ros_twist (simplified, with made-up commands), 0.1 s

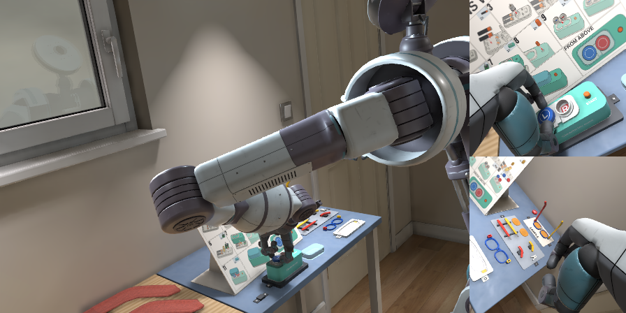R 505 -473 225, 0 0 -100, 88 48 0, 2, tips 24 42 133, 27 75 135, 9 54 93. L 482 133 67, 2 3 -100, -100 0 -2, 12, tips 24 -36 133, 26 -81 135, 9 -55 81. Base. Camera -361 1078 740, 69 -68 -24, -72 -68 -14

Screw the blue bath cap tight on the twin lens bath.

right_twist: {linear: {x: 0.000, y: 0.000, z: 0.000}, angular: {x: 0.00, y: 0.00, z: 0.00}}
right_gripper: {position: 0.003}
right_thumb: {thumb_x: 0.000, thumb_y: 0.000, thumb_z: 0.000}
right_index: {index_x: 0.000, index_y: 0.000, index_z: 0.000}
right_middle: {middle_x: 0.000, middle_y: 0.000, middle_z: 0.000}
left_twist: {linear: {x: 0.000, y: 0.000, z: 0.000}, angular: {x: 0.04, y: 0.04, z: -0.87}}
left_gripper: {position: 0.000}
left_thumb: {thumb_x: 0.000, thumb_y: 0.000, thumb_z: 0.000}
left_index: {index_x: 0.000, index_y: 0.000, index_z: 0.000}
left_middle: {middle_x: 0.000, middle_y: 0.000, middle_z: 0.000}
cmd_vel: {linear: {x: 0.000, y: 0.000}, angular: {z: 0.00}}
